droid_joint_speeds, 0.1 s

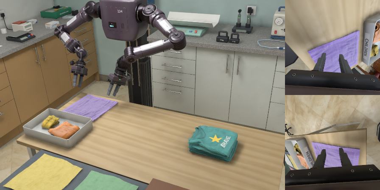R joints 30 55 -59 122 -51 -58 34, 438 -156 97, 51 5 -86, -86 10 -51, 37. L joints 56 57 -84 117 -45 -32 16, 452 124 97, 39 -28 -88, 82 -33 47, 37. Torso joints 822. Base. Camera 1823 1126 985, -76 -44 -47, -47 88 -5

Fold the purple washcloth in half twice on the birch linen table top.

[0.15, -0.35, 0.35, -0.36, -0.86, 0.30, 0.70, 0.67, 0.12, -0.30, 0.19, -0.39, -0.50, 0.28, 0.67, 0.67, 0.000, 0.000, 0.000, 0.00]
